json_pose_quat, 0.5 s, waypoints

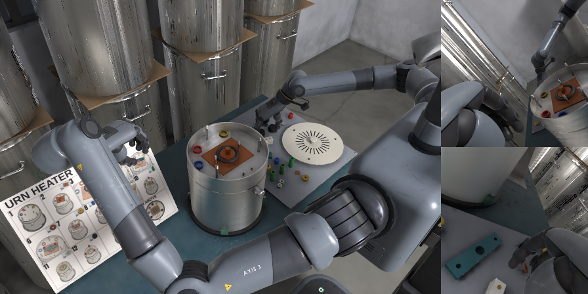R 586 -192 64, 1 -1 -100, 46 89 0, 37, tips 17 10 124, 27 83 125, 6 44 75, -13 40 66. L 523 367 373, 10 -33 -94, -26 90 -35, 20, tips 17 -29 123, 25 -65 125, 6 -65 124, -14 -66 121. Base. Camera -51 624 991, 52 -48 -70, -67 -74 0
{"right": {"position": [0.586, -0.192, 0.064], "rotation": [0.004, 0.239, 0.971, -0.002], "gripper": 0.037, "thumb": [0.017, 0.010, 0.124], "index": [0.027, 0.083, 0.125], "middle": [0.006, 0.044, 0.075], "ring": [-0.013, 0.040, 0.066]}, "left": {"position": [0.523, 0.367, 0.373], "rotation": [0.026, -0.140, 0.974, -0.174], "gripper": 0.020, "thumb": [0.017, -0.029, 0.123], "index": [0.025, -0.065, 0.125], "middle": [0.006, -0.065, 0.124], "ring": [-0.014, -0.066, 0.121]}, "base": [0.000, 0.000, 0.000]}

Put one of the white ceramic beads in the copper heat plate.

{"right": {"position": [0.586, -0.192, 0.082], "rotation": [0.000, 0.239, 0.971, -0.005], "gripper": 0.039, "thumb": [0.017, 0.006, 0.124], "index": [0.027, 0.087, 0.126], "middle": [0.006, 0.044, 0.074], "ring": [-0.013, 0.041, 0.066]}, "left": {"position": [0.522, 0.367, 0.373], "thumb": [0.017, -0.028, 0.124], "middle": [0.006, -0.065, 0.125]}}
